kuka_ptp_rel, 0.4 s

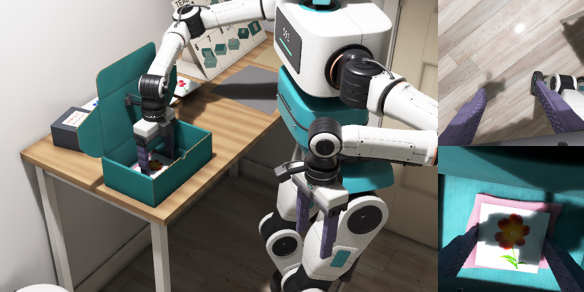R joints 73 24 -92 87 -105 80 -71, 475 -94 21, 0 0 -100, -71 -70 0, 99. L joints 90 118 -87 138 -88 92 -145, 209 440 174, 0 0 -100, 26 -97 0, 78. Torso joints 376. Base. Camera 615 1375 1106, -17 -80 -57, -98 21 0

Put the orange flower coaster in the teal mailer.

R: PTP_REL {A1 -0.06, A2 -0.02, A3 -0.03, A4 -0.05, A5 -0.04, A6 -0.07, A7 -0.02}
R: GRIP(114.4)
